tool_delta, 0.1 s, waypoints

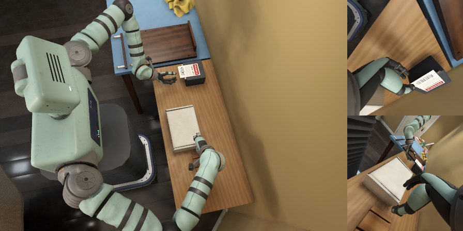R 109 974 212, -1 100 0, -19 -1 98, 57, tips 13 5 104, 17 74 105, 4 74 105. L 4 1049 625, 98 3 21, -1 -98 20, 25, tips 13 -20 104, 18 -58 105, 3 -58 105. Base. Camera 1127, 0 94 35, 100 0 0

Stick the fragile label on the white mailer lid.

R500499499500500500501t500500500i500500500m500500500 L511499499498492511501t500501500i500500500m500500500 B500500501
